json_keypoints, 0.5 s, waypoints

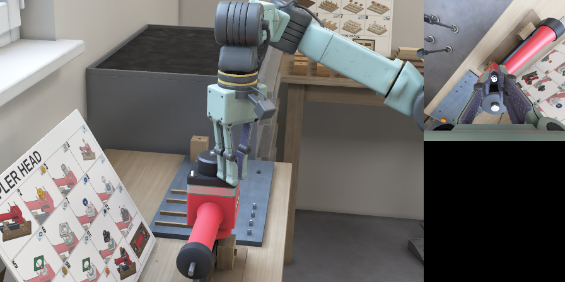R 679 201 200, 0 0 -100, 88 48 0, 15. Base. Camera 843 1219 628, -11 -93 -34, -99 11 3
{"arm": {"points": [679.1, 201.0, 320.3, 663.6, 193.0, 200.3, 694.0, 209.6, 200.3]}, "base": [0.0, 0.0, 0.000]}

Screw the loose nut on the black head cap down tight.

{"arm": {"points": [674.8, 194.7, 320.2, 672.3, 177.7, 200.2, 676.5, 212.1, 200.3]}, "base": [0.1, 0.0, 0.000]}
